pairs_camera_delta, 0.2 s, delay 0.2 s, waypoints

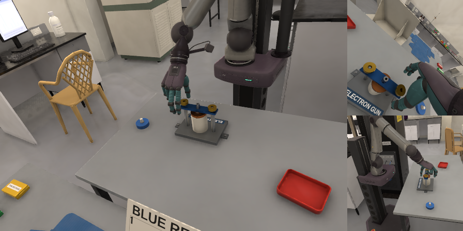R 29 -44 799, 15 79 59, -40 60 -70, 85, tips 20 -6 124, 24 94 125, 6 94 125, -10 41 66, -22 39 60. Base. Camera 578, -15 -79 -60

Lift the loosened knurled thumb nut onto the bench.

position x=+7 y=-10 z=+8 rotation rx=+0.2 ry=+0.5 rz=+0.2 grip=-4 thumb thumb_x=-5 thumb_y=+4 thumb_z=+1 index index_x=+0 index_y=+0 index_z=+0 middle middle_x=+0 middle_y=+0 middle_z=+0 ring ring_x=+0 ring_y=+0 ring_z=-1 little little_x=+1 little_y=+0 little_z=-1 | base forward=+0 left=+0 turn_left=+0.0
